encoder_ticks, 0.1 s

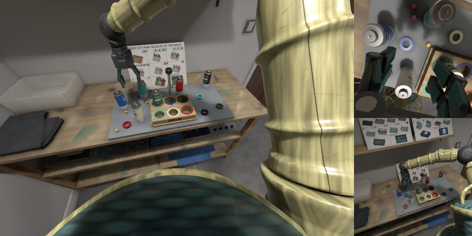R joints 135 -3 53 87 -37 -65 52, 684 217 1027, 1 -1 -100, 18 -98 1, 68. Torso joints 532. Camera 127 -3 1377, 65 -2 -76, -4 -100 0
3587,2015,2652,3042,1624,1305,2635,68,532

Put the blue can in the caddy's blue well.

3567,1962,2668,2977,1637,1290,2643,68,531
